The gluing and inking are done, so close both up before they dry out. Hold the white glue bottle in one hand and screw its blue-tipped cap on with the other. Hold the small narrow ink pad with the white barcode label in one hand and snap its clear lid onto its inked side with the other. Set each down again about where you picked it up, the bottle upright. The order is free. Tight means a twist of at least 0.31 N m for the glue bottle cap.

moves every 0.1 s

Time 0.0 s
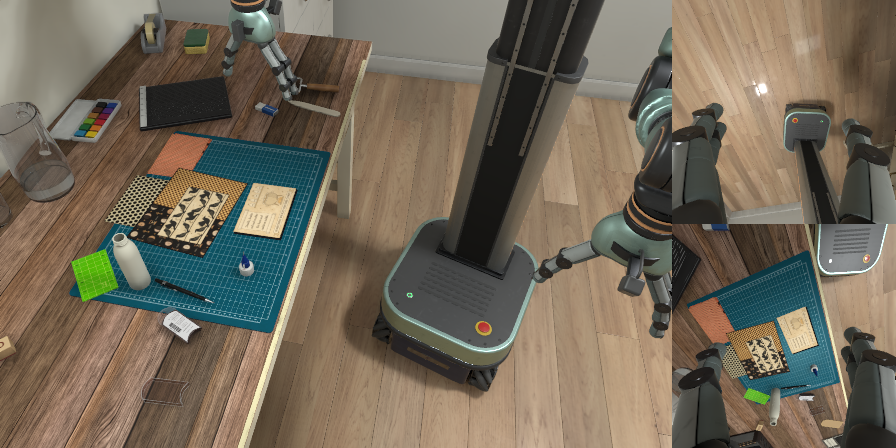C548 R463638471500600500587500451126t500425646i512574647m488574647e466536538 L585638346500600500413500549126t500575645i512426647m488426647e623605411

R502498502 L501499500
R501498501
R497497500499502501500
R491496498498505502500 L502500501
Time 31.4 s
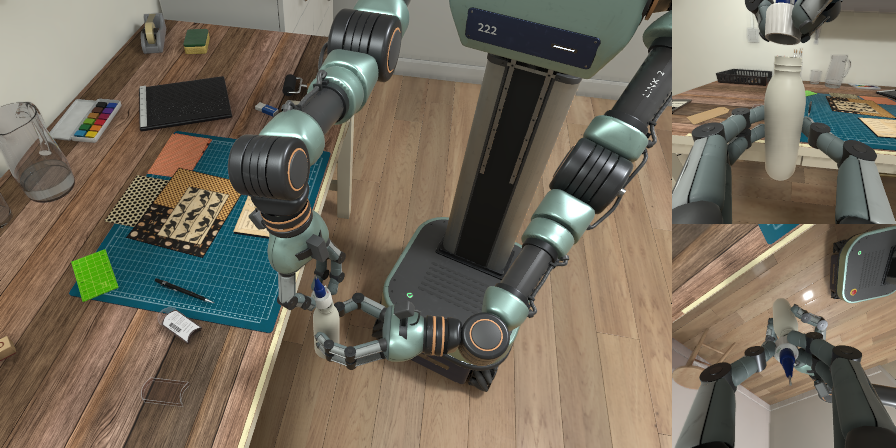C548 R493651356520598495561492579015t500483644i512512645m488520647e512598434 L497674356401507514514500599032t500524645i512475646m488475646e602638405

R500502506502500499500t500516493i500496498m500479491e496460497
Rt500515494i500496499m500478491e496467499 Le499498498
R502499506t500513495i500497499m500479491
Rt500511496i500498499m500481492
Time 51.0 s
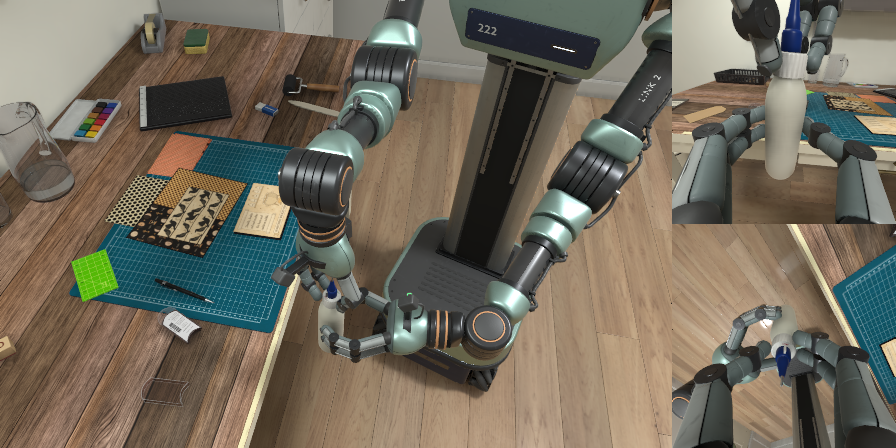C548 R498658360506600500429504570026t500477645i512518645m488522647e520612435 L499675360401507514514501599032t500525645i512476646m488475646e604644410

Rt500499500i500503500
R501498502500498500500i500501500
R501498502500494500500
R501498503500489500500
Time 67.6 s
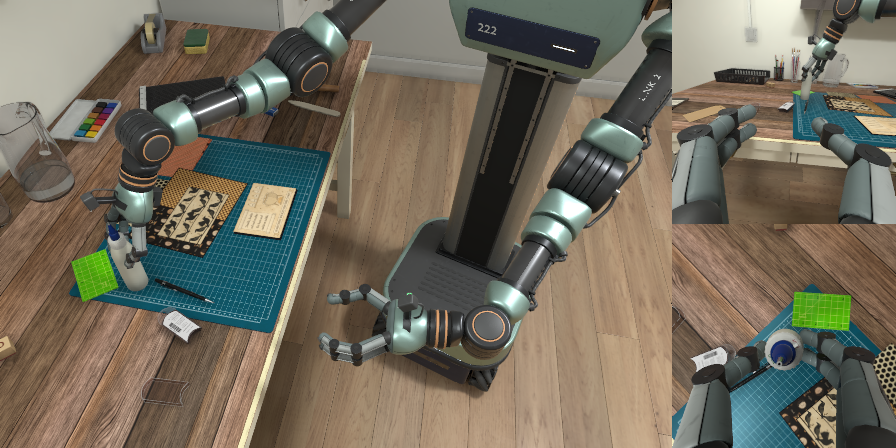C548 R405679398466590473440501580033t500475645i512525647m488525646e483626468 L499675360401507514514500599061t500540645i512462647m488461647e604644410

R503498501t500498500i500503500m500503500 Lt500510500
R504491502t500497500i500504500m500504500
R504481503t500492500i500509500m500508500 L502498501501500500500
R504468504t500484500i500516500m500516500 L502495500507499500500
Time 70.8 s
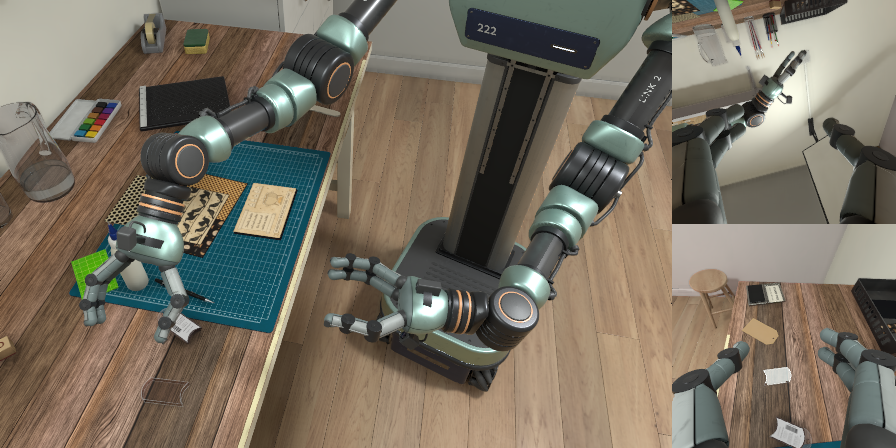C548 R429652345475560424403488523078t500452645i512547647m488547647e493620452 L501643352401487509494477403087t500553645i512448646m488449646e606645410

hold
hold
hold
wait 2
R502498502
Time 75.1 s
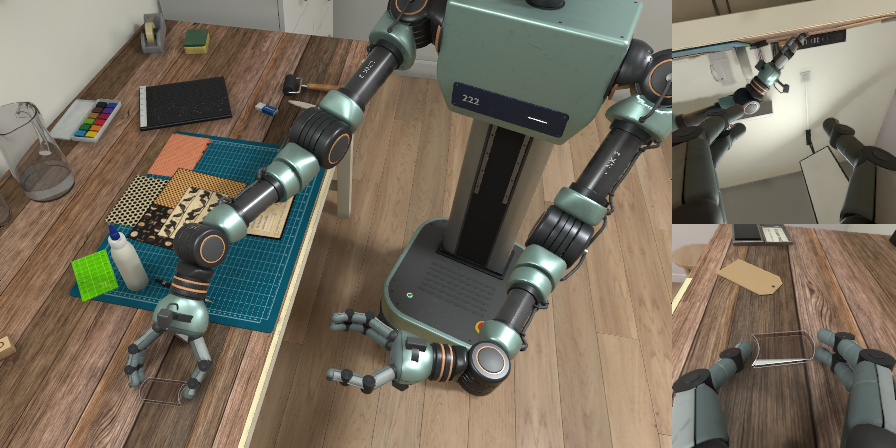C548 R429700345475560424403488522072t500455645i512544647m488544647e493657452 L501682352401486509494480402087t500553645i512448646m488449646e606683410

R500500501500501499500t500504500i500496500m500496500
R498500501t500505500i500495500m500495500
Rt500505500m500495500
R500499502t500500501i500495500m500499500
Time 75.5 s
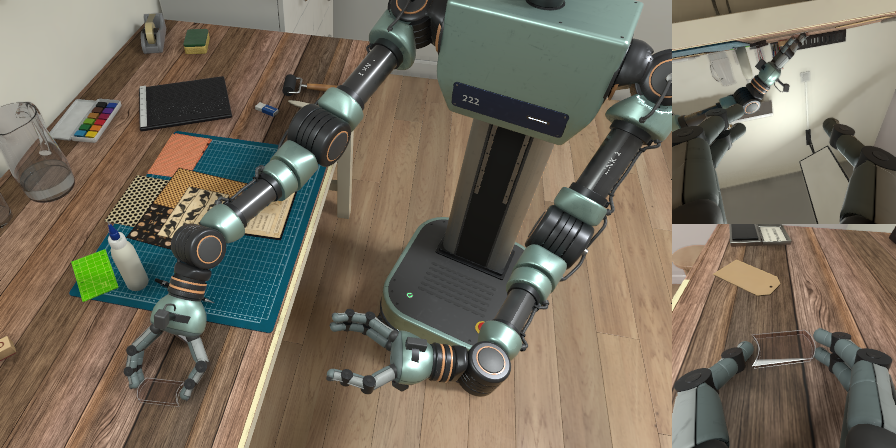C548 R428700345475560424403489523067t500457645i512540647m488542647e493655451 L501682352401486509494480402087t500553645i512448646m488449646e606683410

R501499502500500500500i500495500
Ri500495500
Ri500495500
Ri500495500
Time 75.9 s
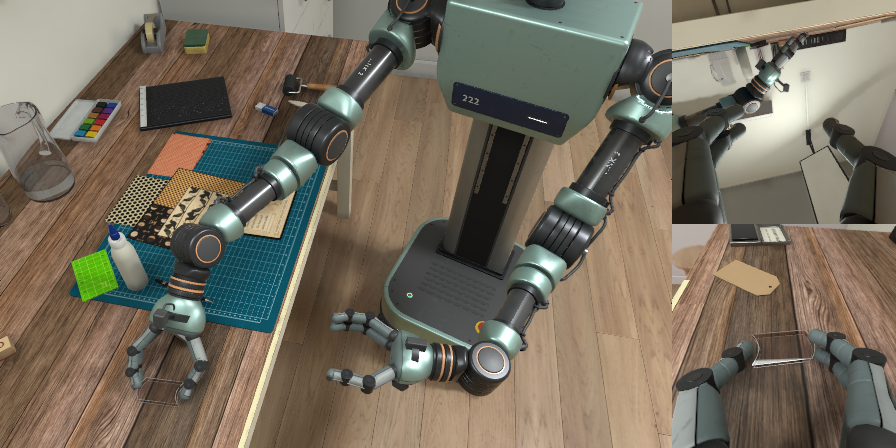C548 R428700345476560424403490523065t500456646i512534647m488542647e492654451 L501682352401486509494480402087t500553645i512448646m488449646e606683410

R502494502i500495500
R503490502i500494500
R505486505i500494500
R507485509t500500499i500494500 L501498501
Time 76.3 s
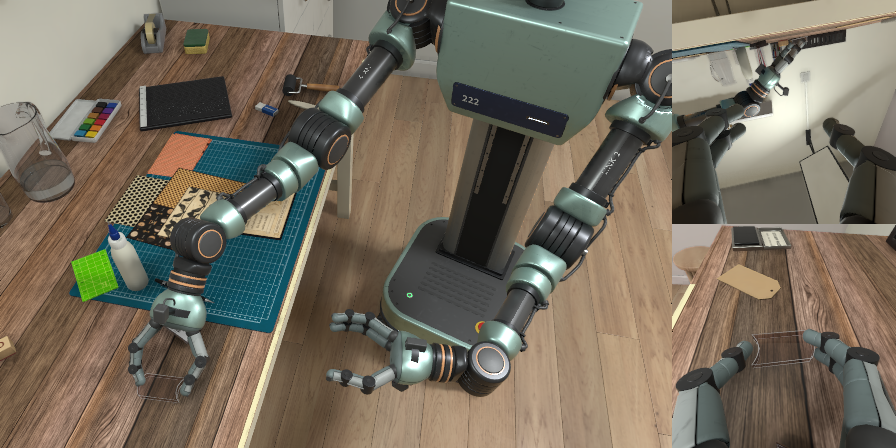C548 R429696346476560424403489523062t500456646i512528647m488542647e493658453 L501682351401486509494480402087t500553645i512448646m488449646e606684410

R509487512t500499499i500494500
R509489512i500494500
R507494508i500494500
Ri500494500
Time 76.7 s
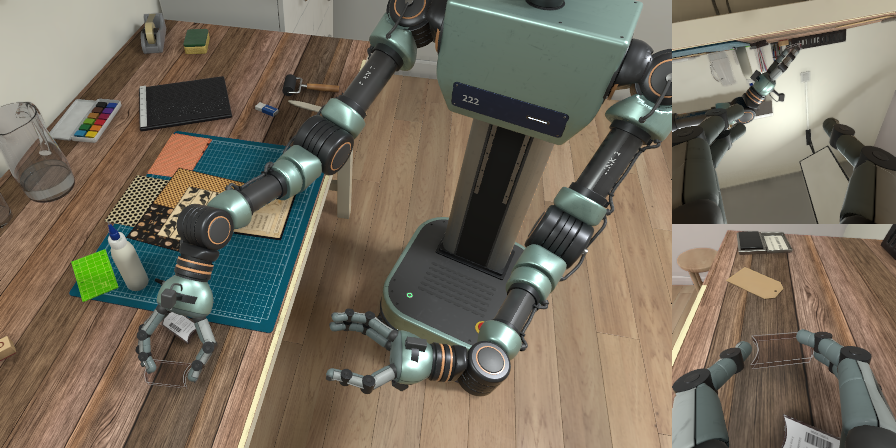C548 R432693350475560424403489523059t500455645i512521647m488541647e494666457 L501682352401486509494480402087t500553645i512448646m488449646e606683410

Ri500494500
Ri500494500
Ri500494500m500501500
Ri500494500
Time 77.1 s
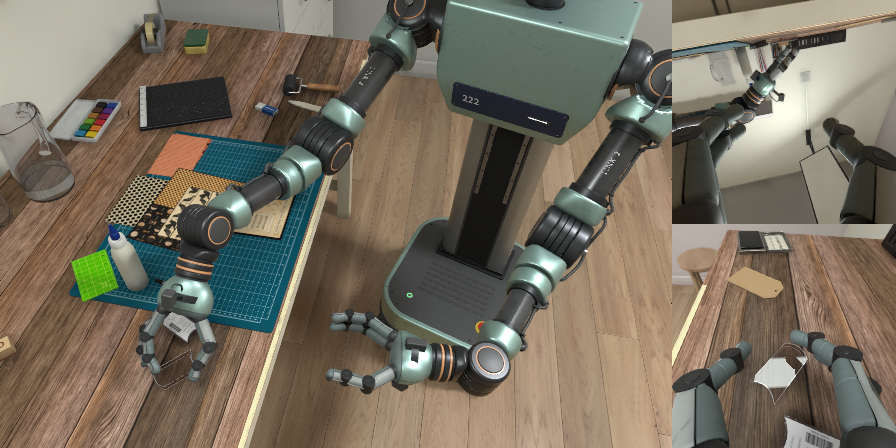C548 R432693350475560424403489523056t500455645i512514647m488541647e494666457 L501682352401486509494480402087t500553645i512448646m488449646e606683410

R500498500i500494499
Ri500494499
Ri500494500
Ri500495500
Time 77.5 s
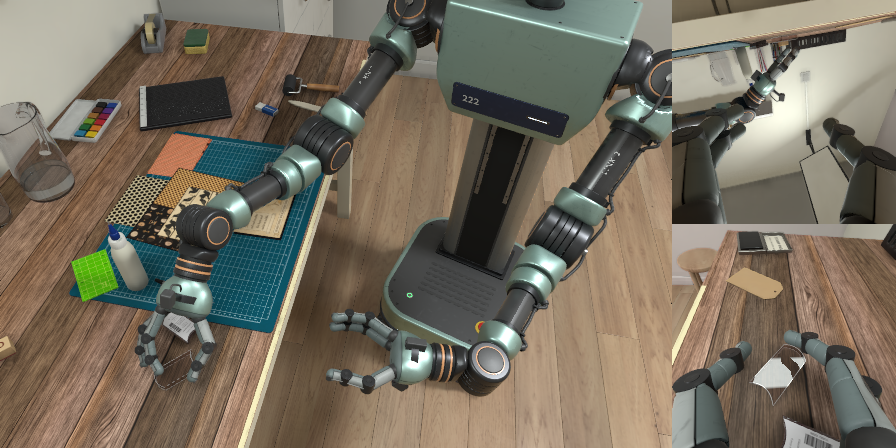C548 R431693349475560424403489523053t500455645i512508646m488542647e494666457 L501682352401486509494480402087t500553645i512448646m488449646e606683410

Rt500501500i500501500m500499500
Rt500506500i500499499m500496500
Rt500505500i500498500
Rt500505500m500495500
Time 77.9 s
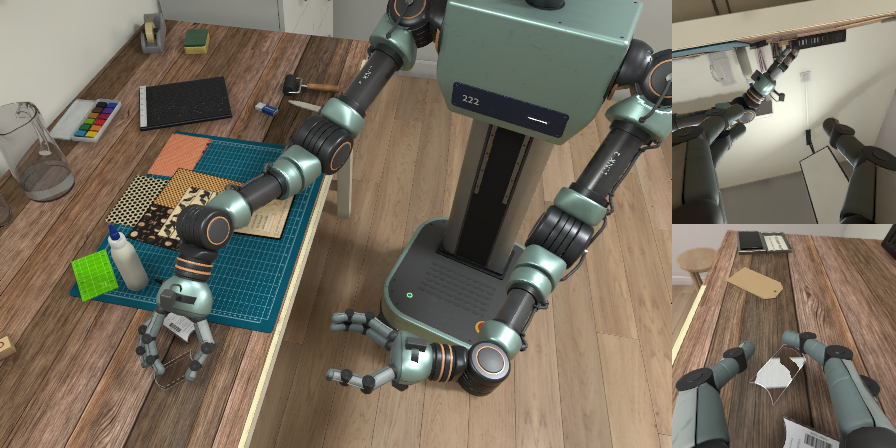C548 R431693349475560424403489523047t500459645i512506646m488539647e494666457 L501682352401486509494480402087t500553645i512448646m488449646e606683410

Rt500505500m500495500
Rt500505500m500495500
Rt500505500m500495500
Rt500505500m500495500
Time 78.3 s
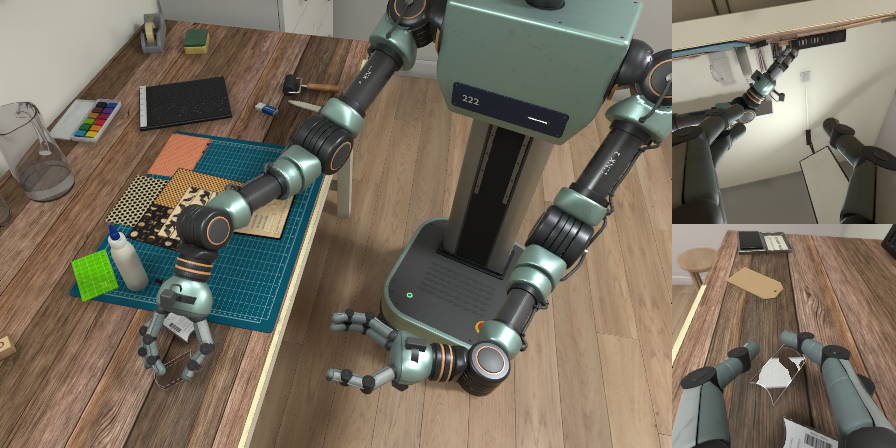C548 R431693350475560424403489523037t500465645i512504647m488533647e494666457 L501682352401486509494480402087t500553645i512448646m488449646e606683410

Rt500505500m500495500
Rt500505500m500495500
Rt500505500m500495500
Rt500505500m500495500
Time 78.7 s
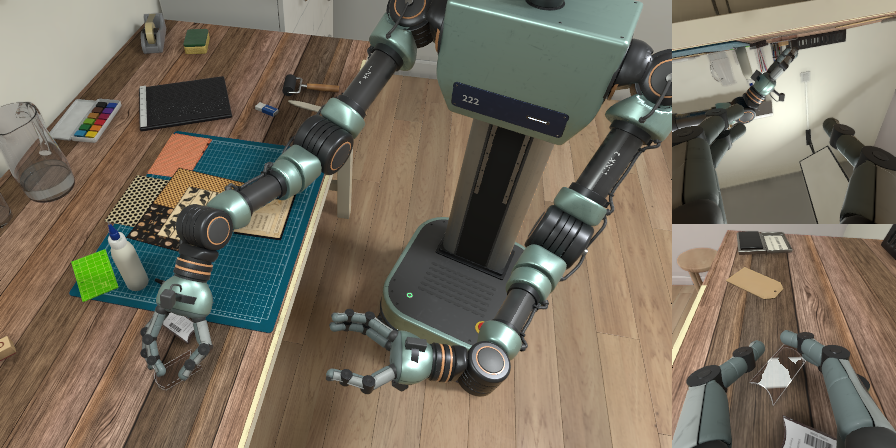C548 R431693349475560424403489523028t500471645i512504647m488528647e494666457 L501682352401486509494480402087t500553645i512448646m488449646e606683410

Rt500505500m500495500
Rt500505500m500495500
Rt500505500m500495500
Rt500505500m500495500
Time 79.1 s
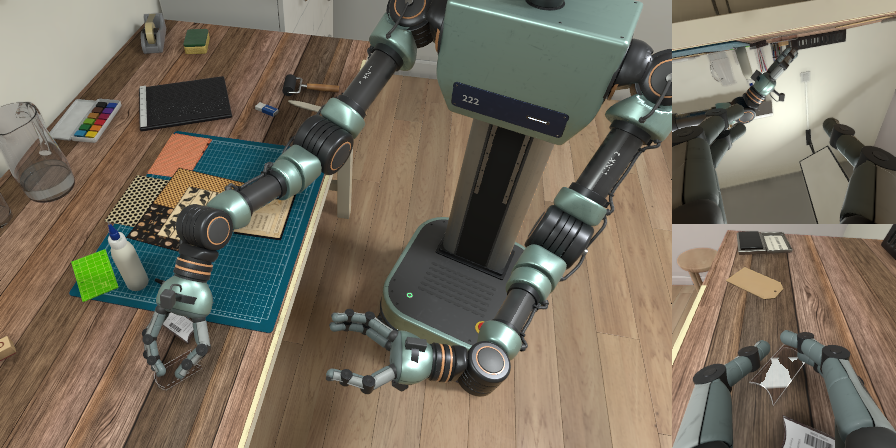C548 R431693349475560424403489523021t500476645i512504647m488523647e494666457 L501682352401486509494480402087t500553645i512448646m488449646e606683410

Rt500505500m500495500
Rt500505500m500495500
Rt500505500m500495500
Rt500505500m500495500
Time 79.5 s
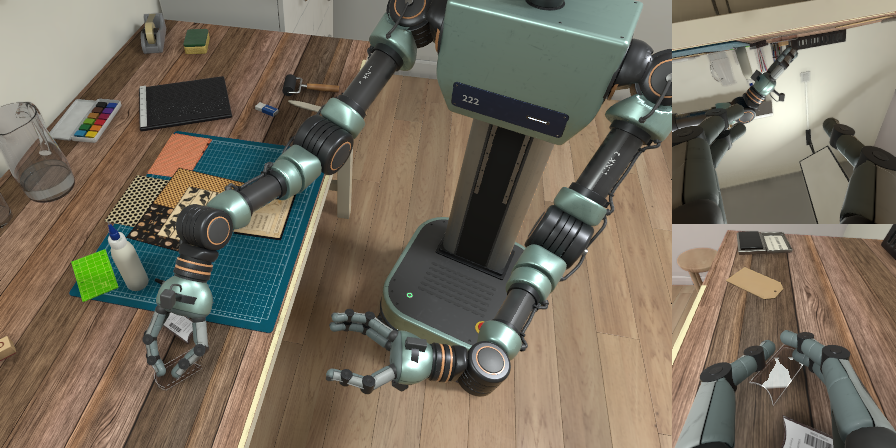C548 R431693349475560424403489523012t500482645i512504647m488517647e494666457 L501682352401486509494480402087t500553645i512448646m488449646e606683410

Rt500505500m500495500
Rt500505500m500495500
Rt500505500m500495500
Rt500505500m500495500
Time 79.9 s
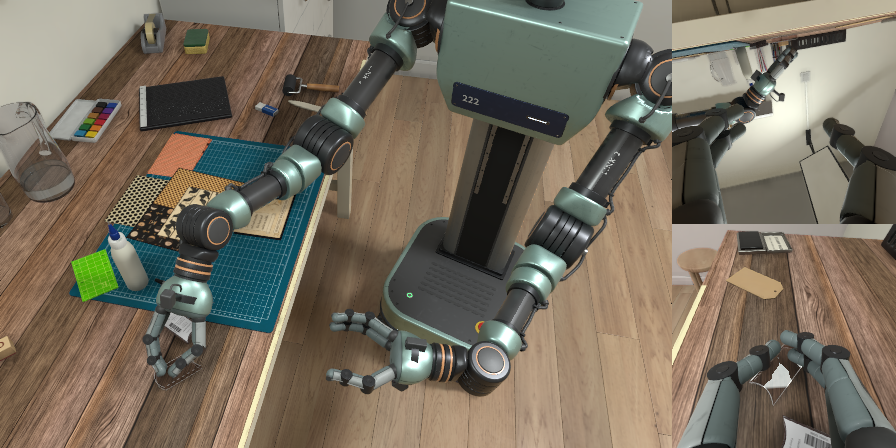C548 R431693349475560424403489523003t500488645i512504647m488511647e494666457 L501682352401486509494480402087t500553645i512448646m488449646e606683410

R501499501502498503500t500492500i500514500m500508500
R501499501505495508500t500482500i500523500m500517500
R502498501508491514500t500478500i500526500m500522500
R503498501511487520500
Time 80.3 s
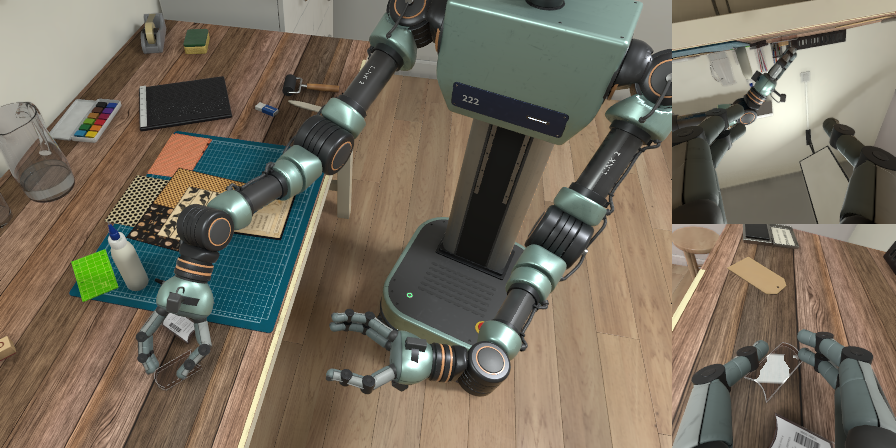C548 R431694350474562426404478515032t500474646i512523647m488524647e495665456 L501682352401486509494480402087t500553645i512448646m488449646e606683410

R502498502513485524500
R502498502515483525500
R502498502516483524500
R502498502516482523500
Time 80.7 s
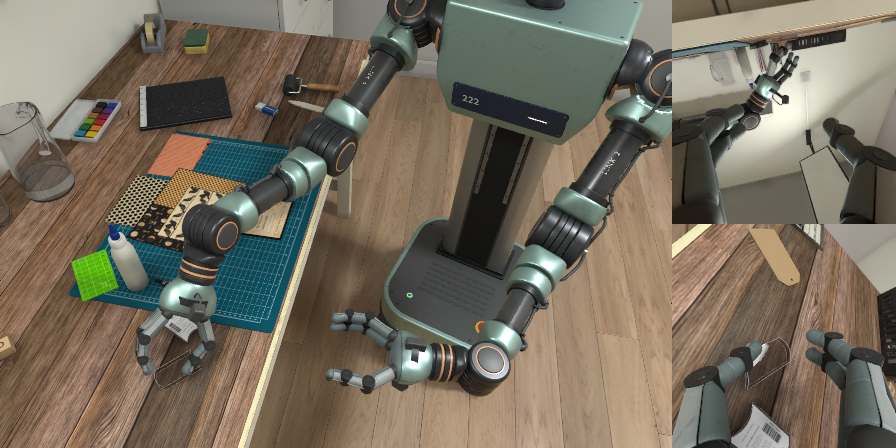C548 R431693350468567433417446485049t500467646i512532647m488532647e496664454 L501682352401486509494480402087t500553645i512448646m488449646e606683410

R502499502516482523500
R502499502517482523500
R502500502518481522500
R502500502518480521500
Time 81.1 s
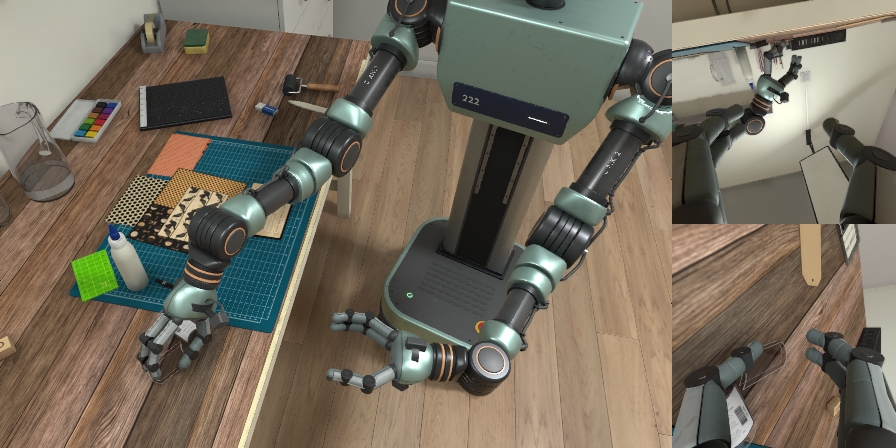C548 R432694351462572442450431447048t500467645i512532647m488532647e498662451 L501682352401486509494480402087t500553645i512448646m488449646e606683410

R502499502518480521500
R502498502518481520500
R502497502519480519500
R502498502520480518500
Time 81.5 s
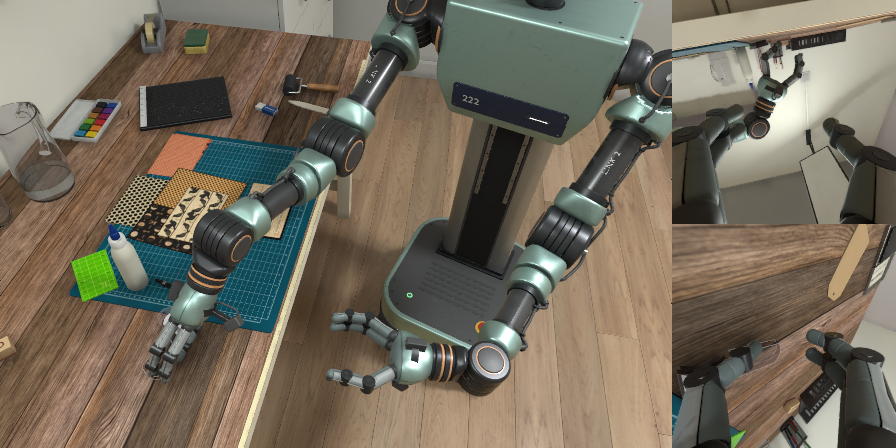C548 R432694352457575450488441420049t500467645i512532647m488532647e500659448 L501682352401486509494480402087t500553645i512448646m488449646e606683410

R502499502520479518500
R502498502520479517500
R502498502520480516500
R502498502519481514500
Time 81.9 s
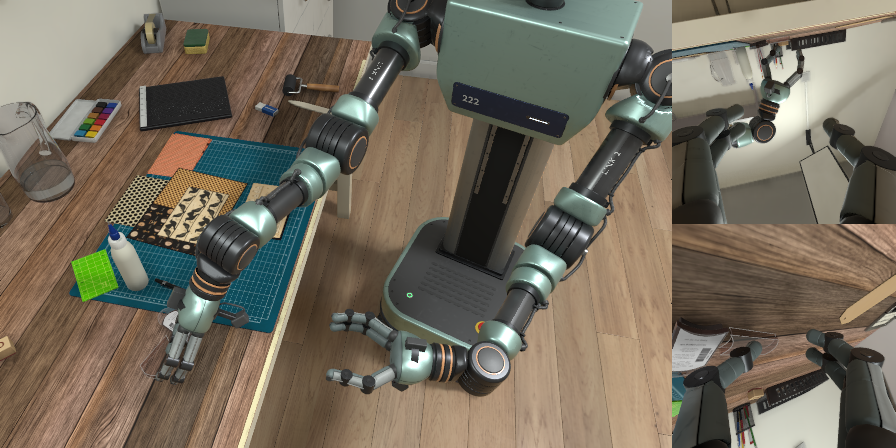C548 R432694352452578459525467409049t500467645i512532647m488532647e501655445 L501682352401486509494480402087t500553645i512448646m488449646e606683410

R503499502517483511500
R502498502513487509500
R502499502508492506500
R501499502
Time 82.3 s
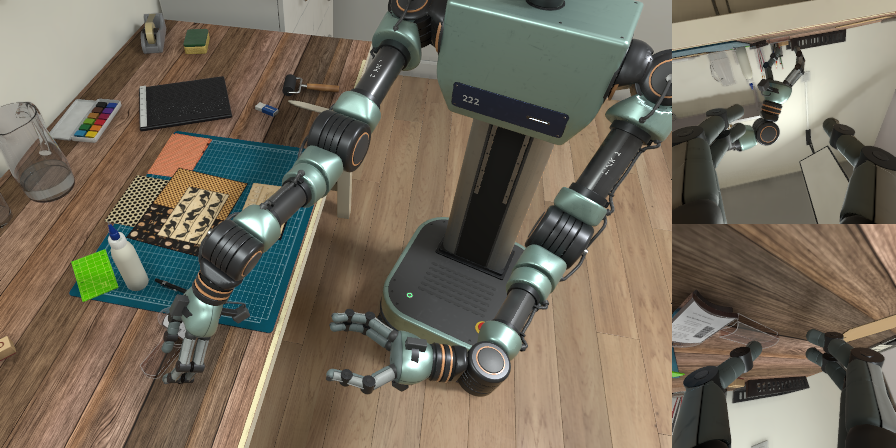C548 R433694352450579464543486411049t500467645i512532647m488532647e502651442 L501682352401486509494480402087t500553645i512448646m488449646e606683410

hold
R501498502500500500500
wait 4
R501499503
hold
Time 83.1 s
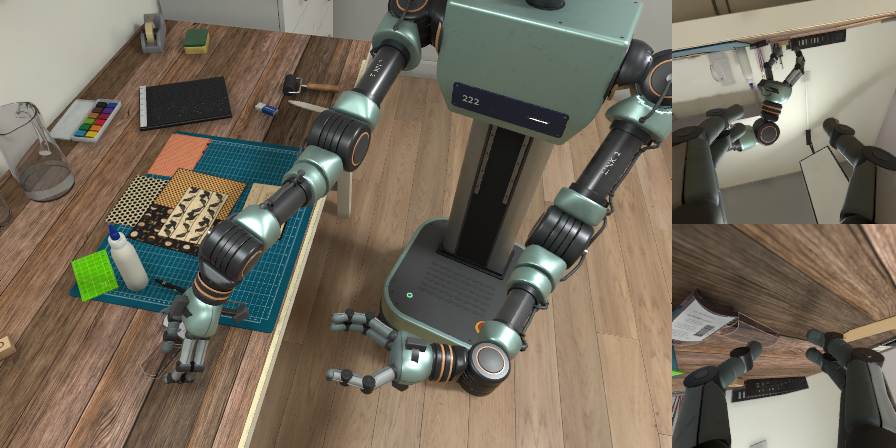C548 R433694352450579464543487411049t500467645i512532647m488532647e502651443 L501682352401486509494480402087t500553645i512448646m488449646e606683410

hold
hold
R497499505501494500500
R492499508501486499500
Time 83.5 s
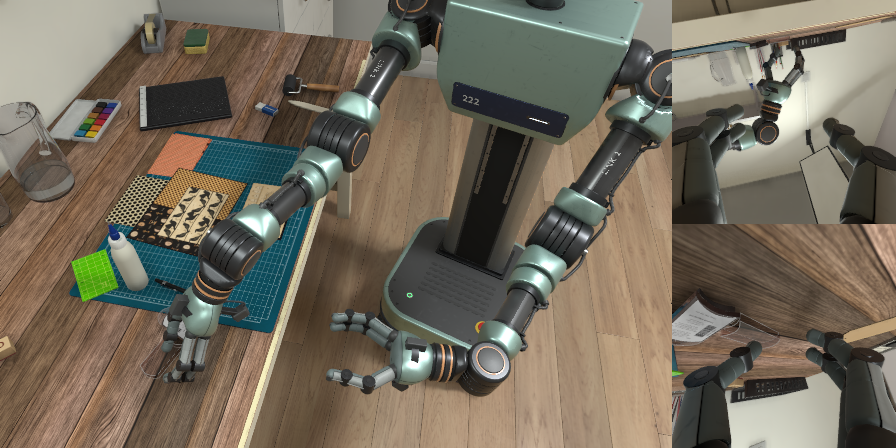C548 R432694353451579463546487412049t500467645i512532647m488532647e502652443 L501682351401486509494480402087t500553645i512448646m488449646e606683410

R489500511501482498500
R488500512501481498500
R488500511502481498500
R488500510502481499500
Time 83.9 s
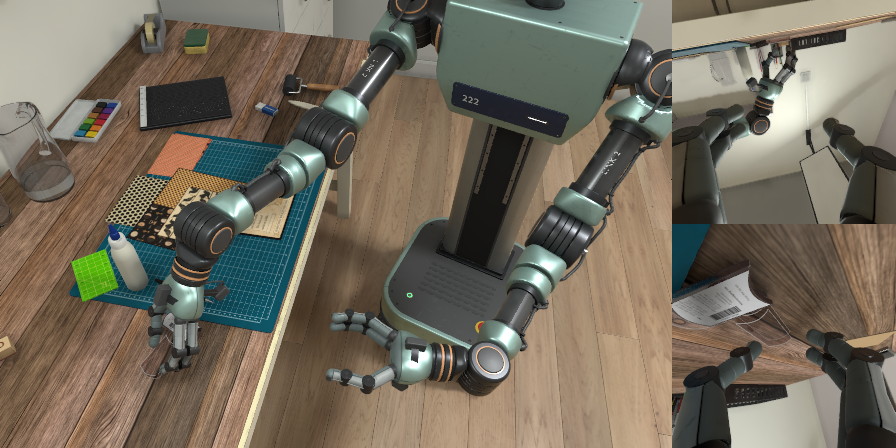C548 R427695357465581454567487427049t500467645i512532647m488532647e495653449 L501682352401486509494480402087t500553645i512448646m488449646e606683410

R492505508501486499500
R497511506501492499500
R500511503500497500500
R501509501
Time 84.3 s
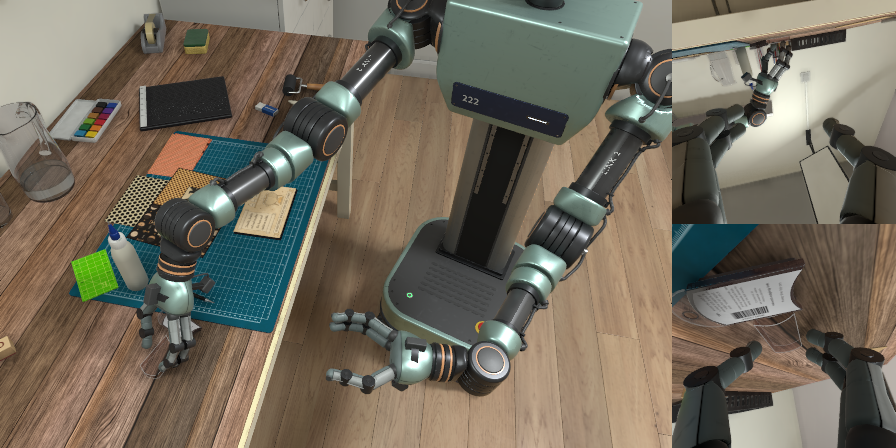C548 R424698359472582450576487437049t500467645i512532647m488532647e491650450 L501682352401486509494480402087t500553645i512448646m488449646e606683410

R502505501
hold
hold
R503501501t500504500i500496500m500495500
R503500501t500505500i500495500m500494500
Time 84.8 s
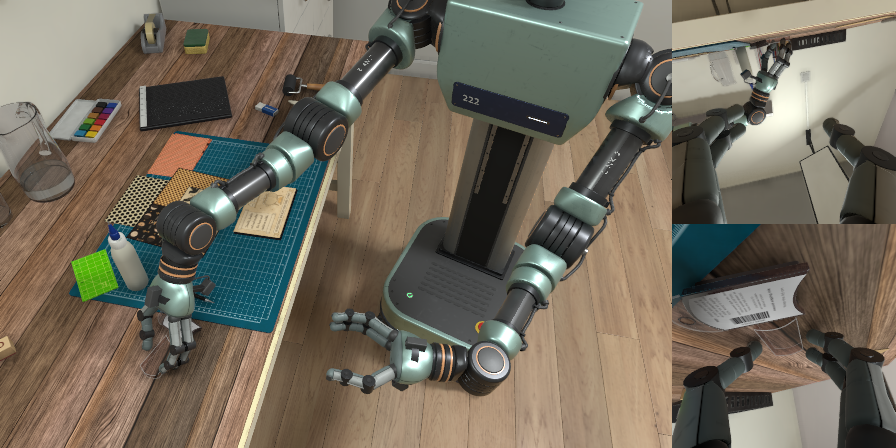C548 R424699359472582450576488437047t500467645i512532647m488532647e491650450 L501682352401486509494480402087t500553645i512448646m488449646e606683410

Ri500495500
Rt500505500i500495500m500494500
Rt500505500i500495500
Rt500502500i500499500m500499500
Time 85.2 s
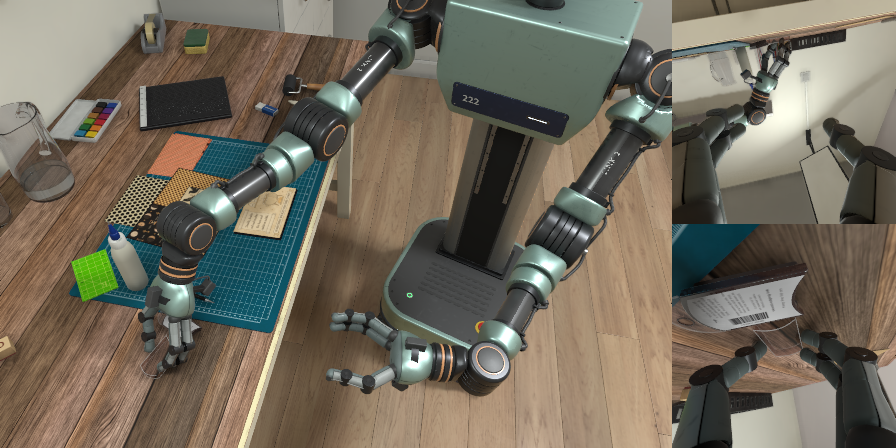C548 R424699359472582450576488437035t500473645i512526647m488525647e491650450 L501682352401486509494480402087t500553645i512448646m488449646e606683410

Rt500503499i500497499m500497499
Rt500506498i500495498m500495498
R503498502t500508498i500493498m500493498
R503490501t500504499i500495499m500497499
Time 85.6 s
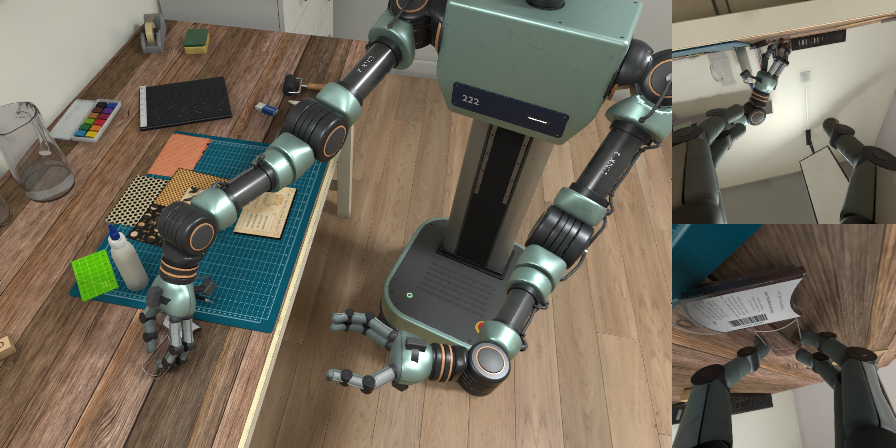C548 R425700359472582450576488437030t500475645i512525646m488519645e491651450 L501682351401486509494480402087t500553645i512448646m488449646e606683410

R504483501t500501500i500496500m500501501
R510482506500503500500m500502501
R517491513500507500500t500502500i500495499m500501501
R519495517500509500500t500503500m500499500
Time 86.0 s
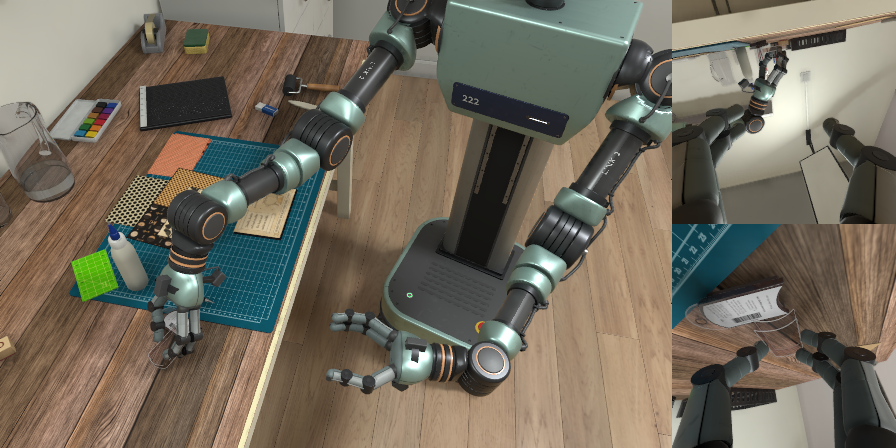C548 R429695362469582452572487432031t500474645i512525647m488520646e494659452 L501682352401486509494480402087t500553645i512448646m488449646e606683410

R522496520500511500500t500505499i500495498
R528498525500514500500i500494498m500498499
R533500529500516500500t500506498m500498499
R535499531500518501500t500506498i500493498m500498499
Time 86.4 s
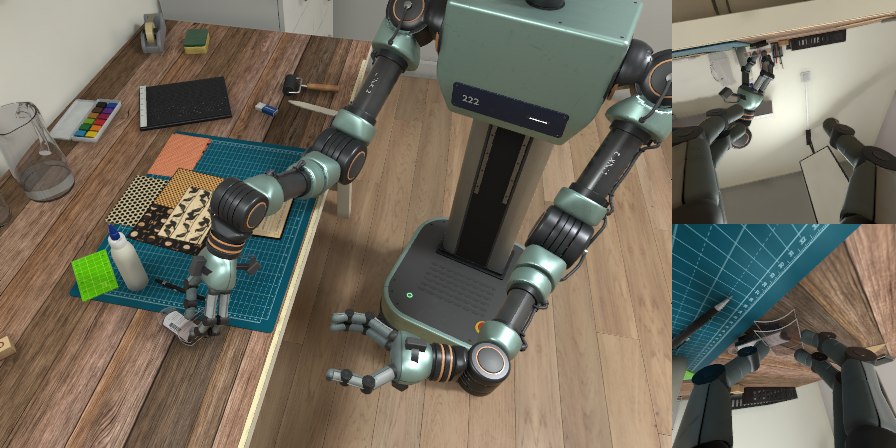C548 R441694373460582459557487419029t500475645i512525646m488519645e502674458 L501682352401486509494480402087t500553645i512448646m488449646e606683410

R535499531500518500500t500507498i500492498m500498499
R534499530501518500500i500491498m500498499
R532501528501516500500m500498500
R526503522501513500500
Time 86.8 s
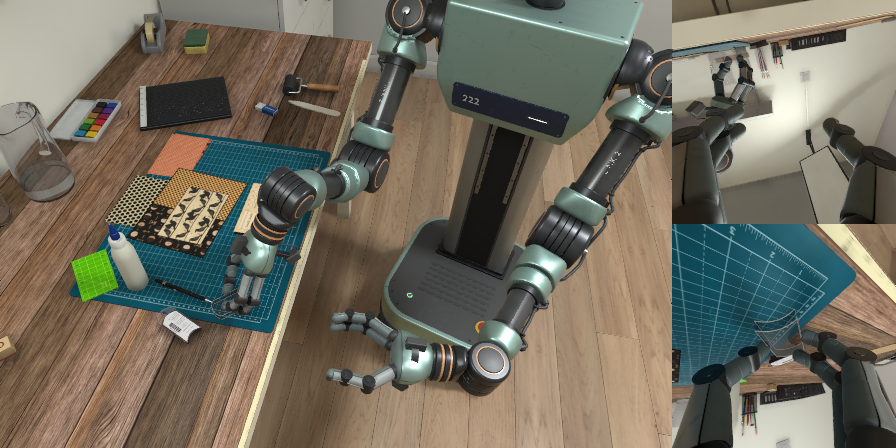C548 R454695385451582470536488408028t500476645i512526646m488517645e515685462 L501682352401486509494480402087t500553645i512448646m488449646e606683410

R518507517501510500500
R509510508t500505499i500492498m500501500
R503510502t500502500i500494499m500503501
R501505500t500501500i500495499m500504501
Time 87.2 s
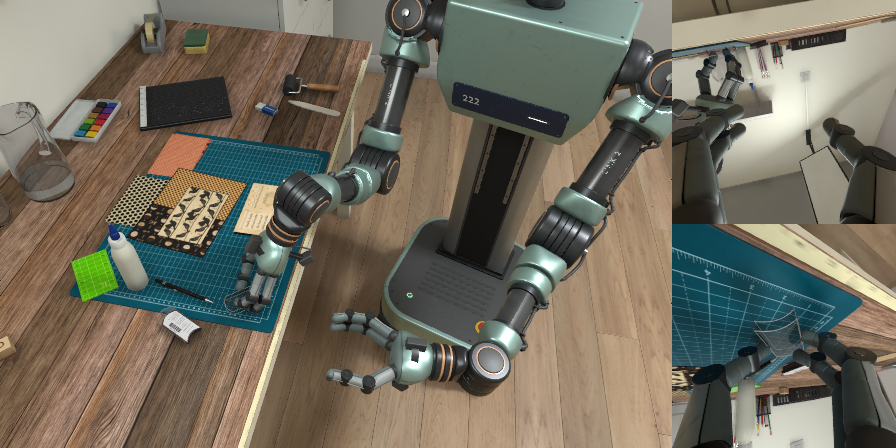C548 R457699388449582474530488405029t500475645i512525646m488518645e521689464 L501682352401486509494480402087t500553645i512448646m488449646e606683410

hold
hold
Rt500503499
hold
R500499500
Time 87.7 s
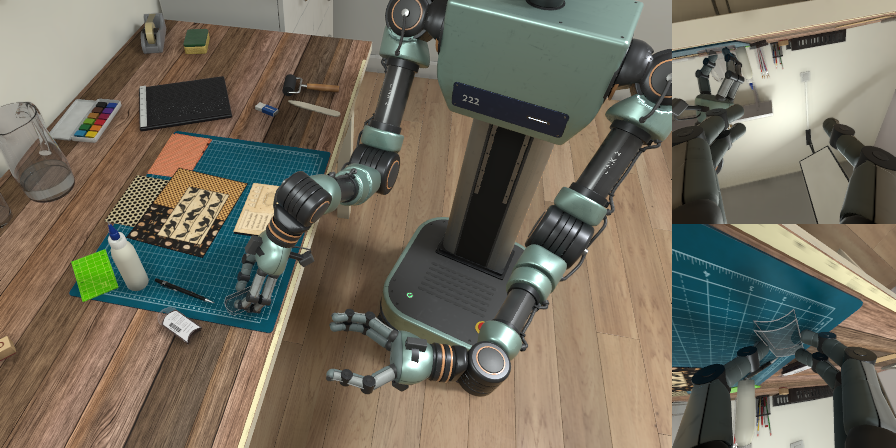C548 R457699388450582474530488405031t500475645i512525646m488520646e521689464 L501682351401486509494480402087t500553645i512448646m488449646e606683410

R499499499m500499500
hold
hold
hold
Rt500502500i500497500
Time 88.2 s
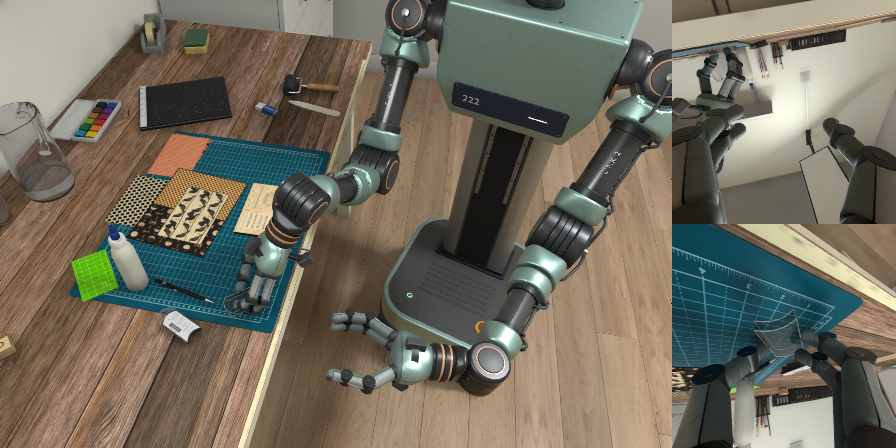C548 R457699387450582474530488405030t500475645i512525646m488519646e521688464 L501682352401486509494480402087t500553645i512448646m488449646e606683410

Rt500501500i500499500
Rt500499500i500501500m500502500
Rt500497500i500503500m500503500
Rt500496500i500504500m500505500
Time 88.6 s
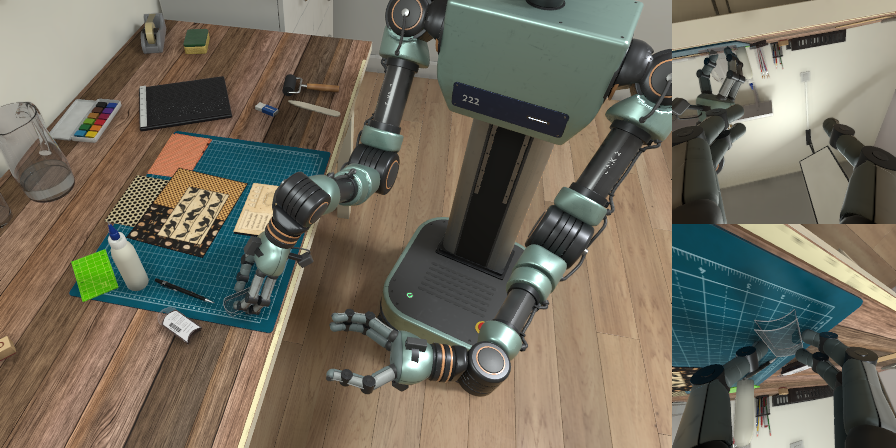C548 R457699387450582474530488405033t500473645i512527647m488520646e521688464 L501682352401486509494480402087t500553645i512448646m488449646e606683410

Rt500494500i500505500m500509501
Rt500494500i500503500m500509501
Rt500494500
hold
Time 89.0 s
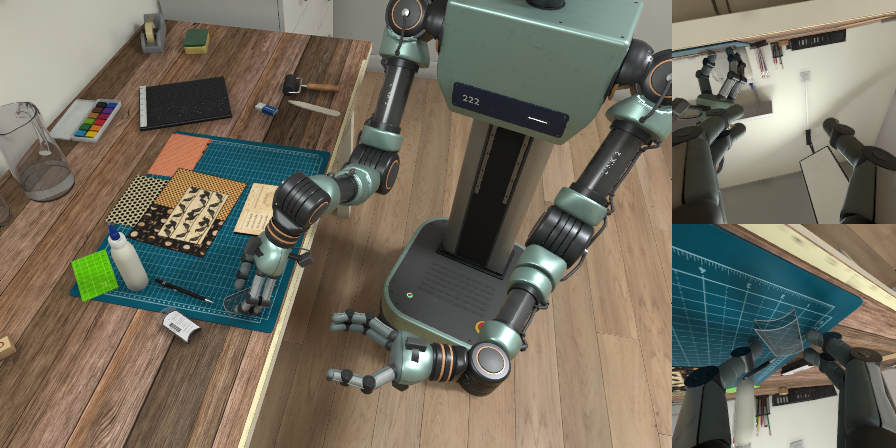C548 R457699387449582474530488405046t500467645i512531647m488530647e521688464 L501682352401486509494480402087t500553645i512448646m488449646e606683410

Rt500497500
R501499501501499499500m500501500
R500498501503498495500
R499497500506496491500
R499497499510494486500t500501500
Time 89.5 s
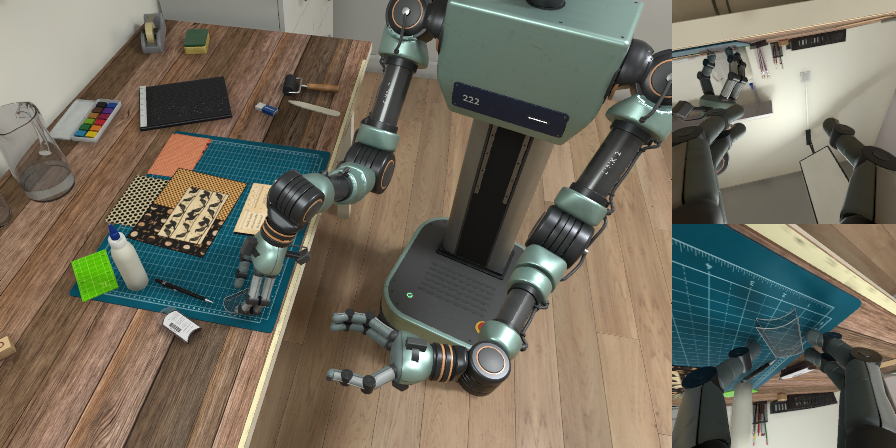C548 R457698387456587476532491406048t500465645i512531647m488531647e517686462 L501682352401486509494480402087t500553645i512448646m488449646e606683410

R499498499512492482500t500502500
R498498499514491479500t500503500
R498498500513491480500
R499498499512492482500
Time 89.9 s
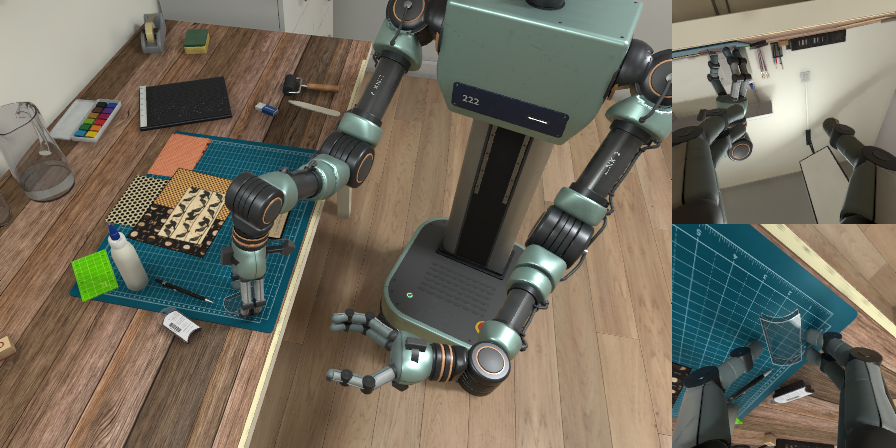C548 R457699387483598490542498409046t500467645i512531647m488531647e504673455 L501682351401486509494480402087t500553645i512448646m488449646e606683410

R500500499510494485500
R500501500506496490500
R501502501503498495500
R501501501501499498500
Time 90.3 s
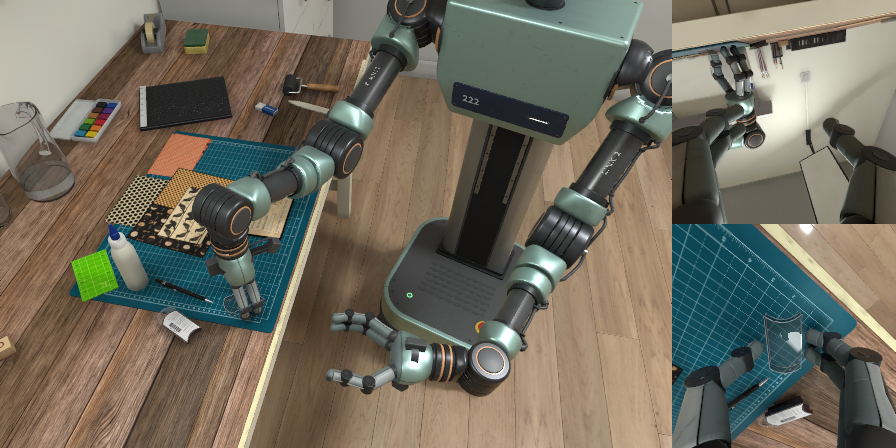C548 R457699387499600500548500412046t500468645i512531647m488531647e499663451 L501682351401486509494480402087t500553645i512448646m488449646e606683410

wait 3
Rm500501500
R501500501
hold
hold
Rt500505500i500495500m500495500
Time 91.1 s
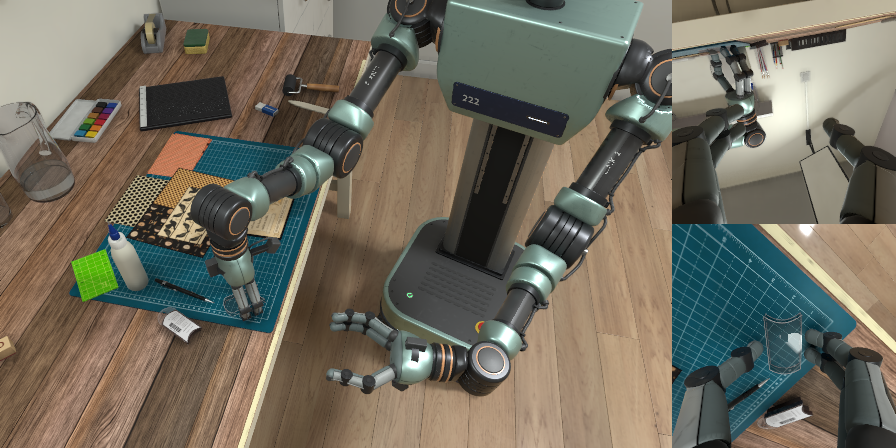C548 R457700387500600500548500412045t500468645i512531647m488531647e499663451 L501682352401486509494480402087t500553645i512448646m488449646e606683410

hold
Rt500505500i500495500
Rt500505500i500495500m500495500
Rt500505500i500495500m500495500
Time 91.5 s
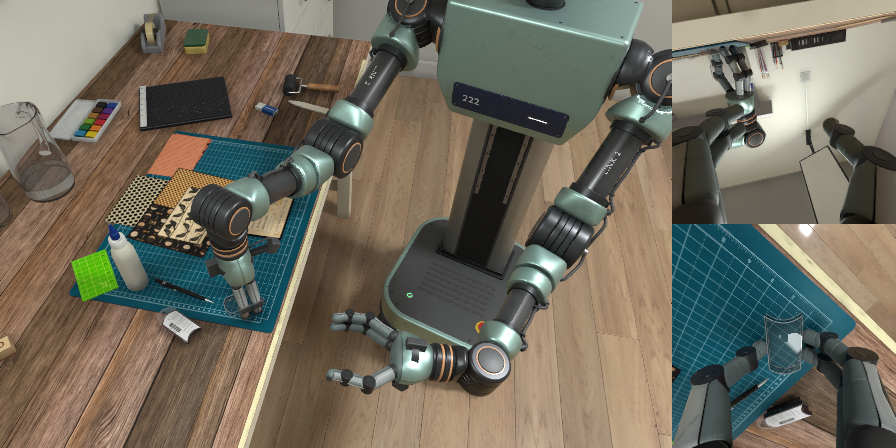C548 R457700387501600500548500412036t500474646i512527647m488526647e499663451 L501682351401486509494480402087t500553645i512448646m488449646e606683410

Rt500499500i500495500m500499500
Rt500502499i500498499m500498499
Rt500506499i500496499m500496499
Rt500510497i500494498m500494498
Rm500493498
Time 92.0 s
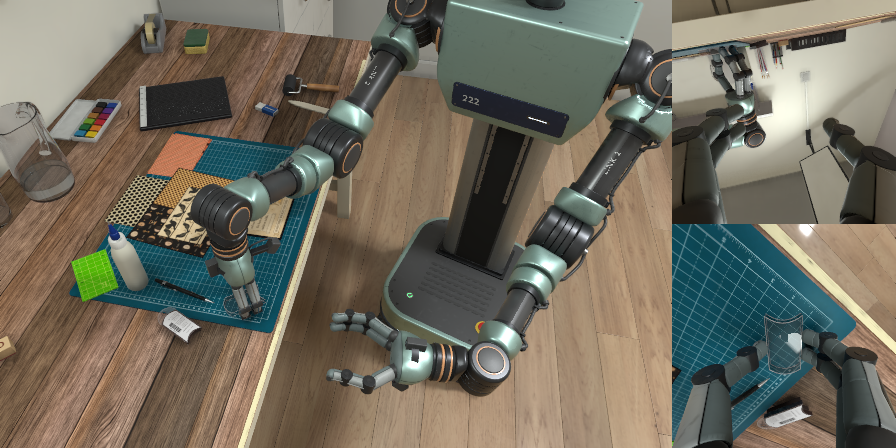C548 R457700387500600500548500412034t500474645i512526647m488526646e499663451 L501682352401486509494480402087t500553645i512448646m488449646e606683410

R501500501t500509497i500493498
Rt500508498
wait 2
R501491501
R502484500500502501500
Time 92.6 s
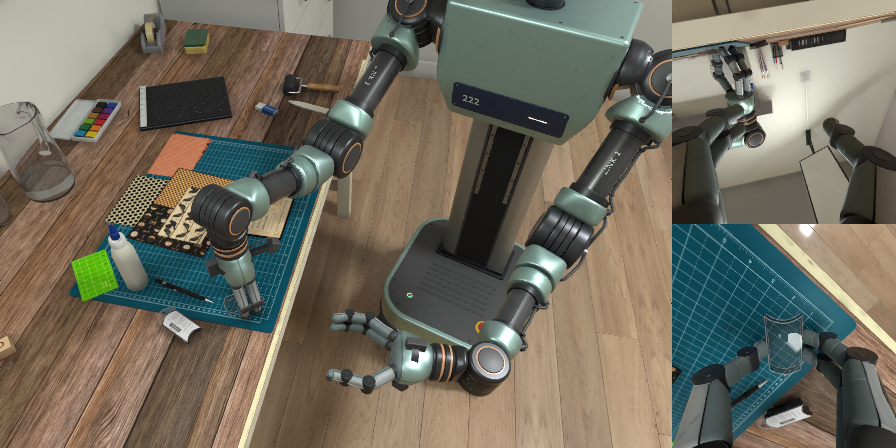C548 R457699387501600500548500412034t500475645i512526646m488525646e499663451 L501682352401486509494480402087t500553645i512448646m488449646e606683410

R505481496496509502500
R510485492493517503500
R513489489493523503500
R515490486494527501500
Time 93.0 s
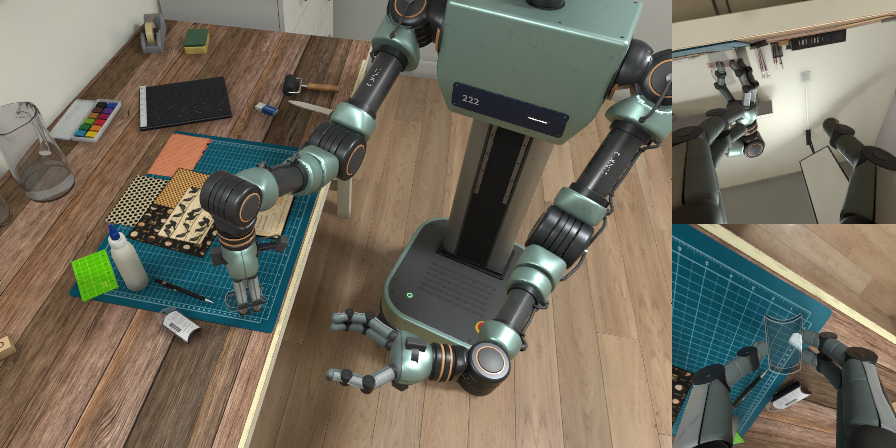C548 R459693384497600494533495406034t500475645i512526646m488525646e501664450 L501682352401486509494480402087t500553645i512448646m488449646e606683410

R515491485495529499500
R515491484496529498500
R515492485496529498500
R515491485495529498500
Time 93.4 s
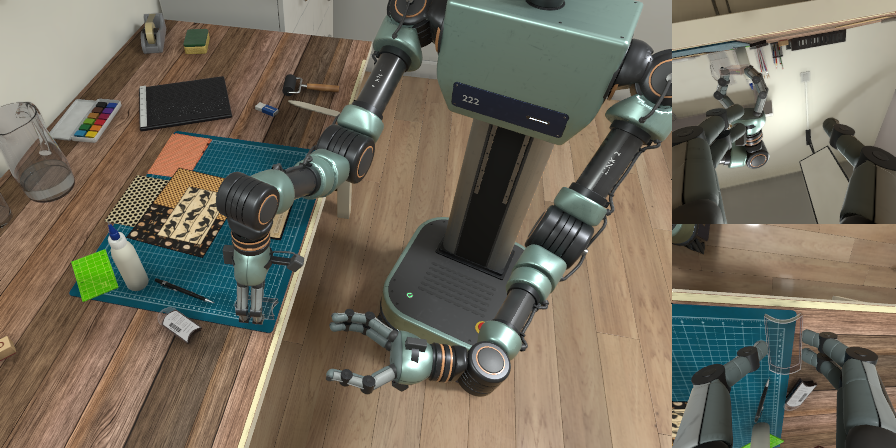C548 R466690377494599489487488402034t500475645i512526646m488525646e506663447 L501682352401486509494480402087t500553645i512448646m488449646e606683410

R515491485494529498500
R515491485493529497500
R515492486493529497500
R515492486492529497500
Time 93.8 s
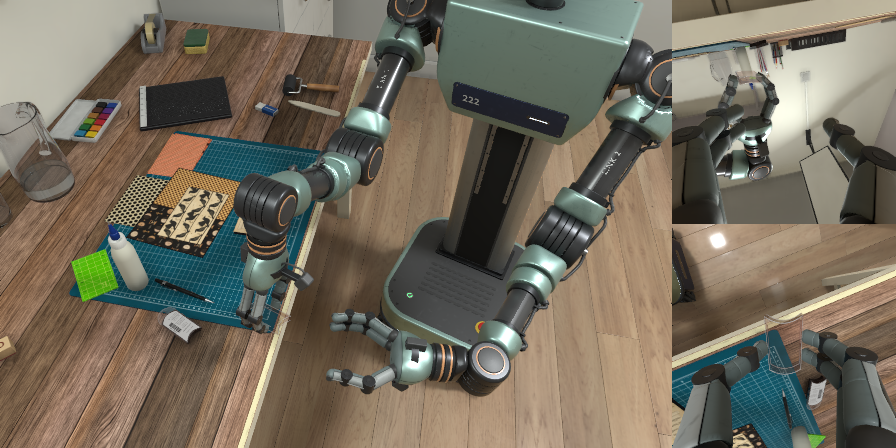C548 R472686370492598483448481417034t500475645i512526646m488525646e510663444 L501682352401486509494480402087t500553645i512448646m488449646e606683410

R515492486492528497500
R515492486492528496500
R514491486492528496500
R515491485492528495500
